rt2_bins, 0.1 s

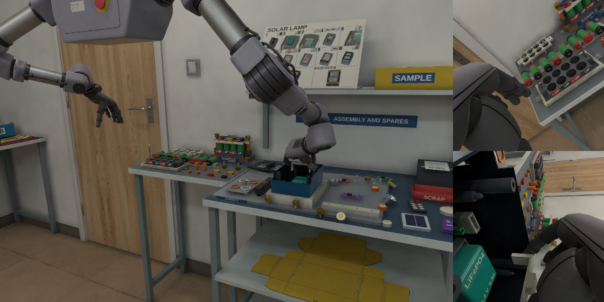R 410 -418 113, 75 -2 -67, 10 99 9, 45, tips 14 5 124, 24 84 125, 5 45 63, -12 43 56, -28 41 51. L 274 360 248, 0 0 -100, -100 0 0, 96, tips 15 12 123, 26 -105 124, 5 -106 125, -16 -106 122, -40 -102 103. Base. Camera -745 -742 451, 86 46 -23, 47 -88 -3

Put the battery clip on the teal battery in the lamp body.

0 128 128 123 128 128 128 176 128 128 128 128 128 128 128 128 128 128 128 128 128 128 128 128 128 128 128 128 128 0 128 128 128 128 128 128 128 128 128 128 128 128 128 128 128 128 128 128
